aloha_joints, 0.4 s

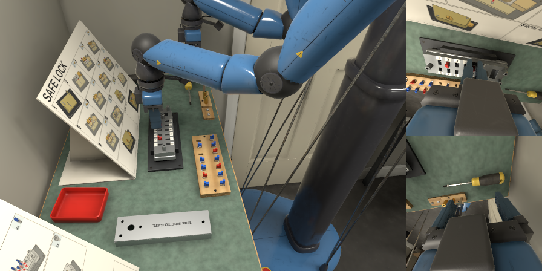R joints 24 -12 119 0 -107 -24, 329 -326 114, 0 0 -100, 0 -100 0, 94. L joints -37 20 71 0 -91 37, 462 -72 59, 0 0 -100, 0 -100 0, 11. Torso joints 828. Base. Camera 419 570 575, -11 -74 -67, -99 13 2
[-0.644, 0.351, 1.235, 0.003, -1.585, 0.643, 0.12, 0.417, -0.217, 2.084, 0.000, -1.868, -0.417, 1.00, 0.828, 0.000, 0.000, 0.000]

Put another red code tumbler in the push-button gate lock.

[-0.639, 0.287, 1.407, 0.003, -1.692, 0.639, 0.21, 0.415, -0.219, 2.088, 0.000, -1.868, -0.415, 1.00, 0.828, 0.000, 0.000, 0.000]
